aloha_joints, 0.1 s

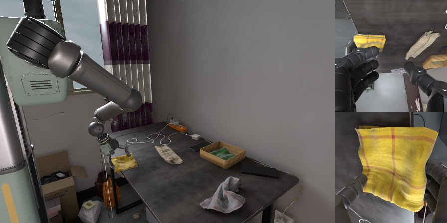R joints 56 -12 -119 89 -78 -60 19, 321 96 756, 46 3 -89, -88 -3 -47, 76, tips 0 -48 145, 23 44 147, 0 45 147, -23 43 147. L joints 88 91 -121 119 -36 14 -62, 379 305 922, 17 -60 -78, 98 10 14, 40, tips 0 30 145, 23 -28 146, 0 -28 147, -23 -27 147. Torso joints 815. Base. Camera 147 -872 1255, 43 87 -23, 89 -45 -4
[1.542, 1.580, -2.111, 2.085, -0.621, 0.252, -1.086, 0.32, 0.000, 0.030, 0.145, 0.023, -0.028, 0.146, 0.000, -0.028, 0.147, -0.023, -0.027, 0.147, 0.982, -0.212, -2.082, 1.561, -1.360, -1.044, 0.328, 0.60, 0.000, -0.048, 0.145, 0.023, 0.044, 0.147, 0.000, 0.045, 0.147, -0.023, 0.043, 0.147, 0.815, 0.000, 0.000, 0.000]

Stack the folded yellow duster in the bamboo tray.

[1.542, 1.579, -2.110, 2.085, -0.621, 0.252, -1.085, 0.32, 0.000, 0.029, 0.145, 0.023, -0.028, 0.146, 0.000, -0.028, 0.146, -0.023, -0.028, 0.147, 0.980, -0.216, -2.069, 1.575, -1.407, -1.048, 0.366, 0.54, 0.000, -0.045, 0.145, 0.023, 0.039, 0.147, 0.000, 0.040, 0.147, -0.023, 0.038, 0.147, 0.815, 0.000, 0.000, 0.000]
